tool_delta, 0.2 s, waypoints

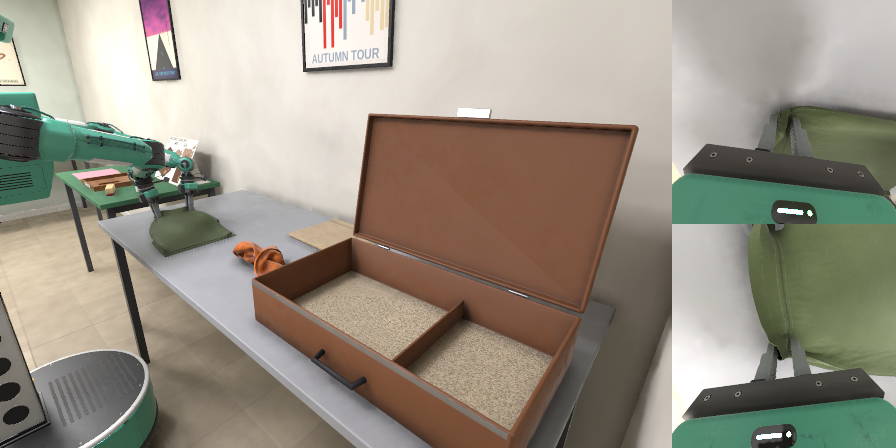R -818 528 1564, 21 98 -2, 70 -16 -70, 20. L -710 527 1666, 1 98 -21, 70 -15 -69, 20. Base. Camera 1345, 0 35 94, 100 1 0

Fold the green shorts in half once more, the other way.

R500503502499500500493 L501502501499500500494 B500500500
